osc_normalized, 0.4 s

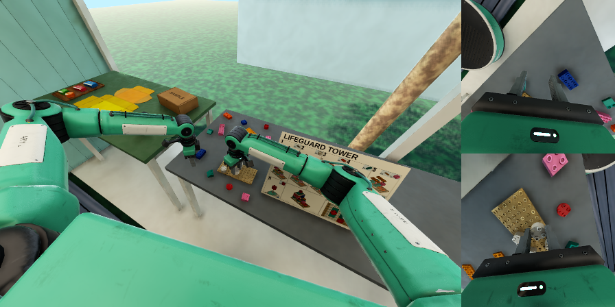R 562 110 62, 1 -2 -100, -84 54 -2, 30. L 551 324 83, 0 0 -100, 91 42 0, 48. Base. Head 15 48. Camera 132 23 669, 64 17 -75, 26 -97 0

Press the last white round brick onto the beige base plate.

[0.000, 0.001, -0.122, -0.003, 0.004, 0.016, 1.00, 0.000, 0.000, 0.000, 0.000, 0.000, 0.000, 0.12, 0.000, 0.000, 0.000, 0.000, 0.000]
